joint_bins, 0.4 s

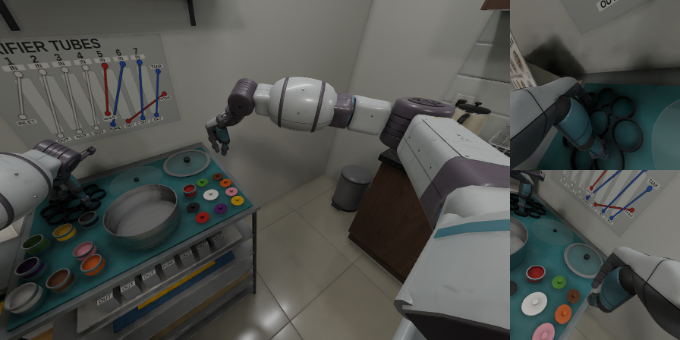R joints 102 66 -76 102 67 -59 30, 785 -372 1003, 0 1 -100, 99 15 0, 4, tips 21 41 153, 24 76 155, 8 54 93. L joints 107 15 -93 49 50 -73 84, 1014 139 877, 0 0 -100, -77 -64 0, 67, tips 21 2 154, 21 -118 156, 9 -54 91. Torso joints 451. Base. Camera 196 -55 1420, 60 -50 -62, -64 -77 0

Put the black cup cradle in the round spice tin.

128 128 128 128 128 128 128 9 128 128 128 128 128 128 128 128 128 130 130 129 133 128 124 128 92 129 121 128 129 136 128 128 128 125 128 128 128 128
